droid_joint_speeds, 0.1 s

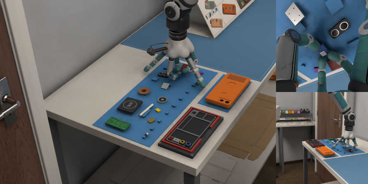R joints -3 63 80 0 37 82, 667 35 8, 0 0 -100, 19 -98 0, 25, tips 0 -20 133, 110 -36 132, 12 17 133, -12 17 133, -112 -36 130. Torso joints 818. Base. Camera -211 1068 874, 60 -57 -57, -72 -69 -6

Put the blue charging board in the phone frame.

[-0.01, -0.12, 0.13, 0.00, -0.01, 0.01, 0.86, 0.000, 0.000, 0.000, 0.000, 0.000, 0.000, 0.000, 0.000, 0.000, 0.000, 0.000, 0.000, 0.011, 0.007, 0.011, 0.000, 0.000, 0.000, 0.00]
